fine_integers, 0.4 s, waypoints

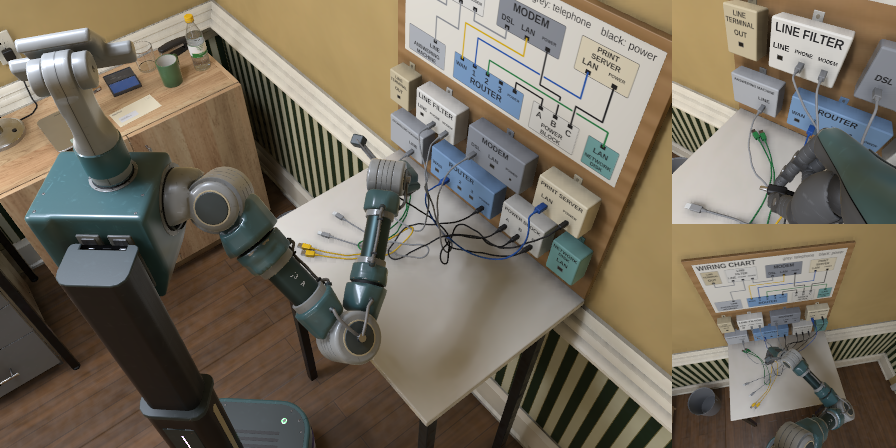R 357 -439 209, 25 37 -89, 73 -68 -7, 0, tips 16 36 125, 16 57 126, 7 45 62, -10 43 56, -22 41 51. Base. Camera -626 -485 1248, 64 11 -76, 8 -99 -8
35653,-43897,20906,-26110,-11111,-5678,0,1611,3650,12484,1629,5666,12616,664,4513,6227,-1035,4254,5596,-2173,4146,5107,0,0,0

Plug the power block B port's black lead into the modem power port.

33676,-46330,23610,-27704,-7070,-6684,0,1809,4763,12084,1787,4456,12210,661,4516,6220,-1056,4287,5574,-2125,4130,5133,4,-1,4
